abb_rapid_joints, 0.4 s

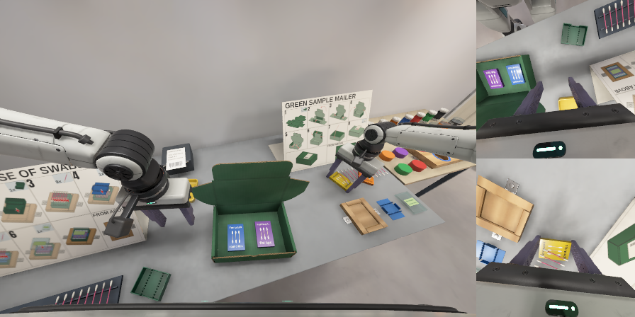R joints 90 51 -122 69 102 -61 71, 519 -421 15, 0 0 -100, 83 56 0, 78. L joints 114 43 -123 134 92 -67 89, 314 166 137, 0 0 -100, -6 100 0, 67. Torso joints 383. Base. Head 0 48. Camera 149 0 571, 67 0 -74, 0 -100 0
T_ROB_R: MoveAbsJ [89.8,50.7,-121.5,68.9,102.4,-60.7,70.9], vmax, fine, tool0;
T_ROB_R: g_MoveTo 78.4;
T_ROB_L: MoveAbsJ [113.6,43.0,-122.6,133.9,91.7,-66.8,88.8], vmax, fine, tool0;
T_ROB_L: g_MoveTo 66.7;
Set_torso [383.4];
Set_base [0.0,0.0,0.0];
Set_head [0.0,47.9];

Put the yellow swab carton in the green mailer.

T_ROB_R: MoveAbsJ [94.1,54.6,-122.2,89.5,93.0,-61.3,89.3], vmax, fine, tool0;
T_ROB_R: g_MoveTo 76.0;
T_ROB_L: MoveAbsJ [113.7,43.1,-122.5,134.0,91.9,-66.9,88.7], vmax, fine, tool0;
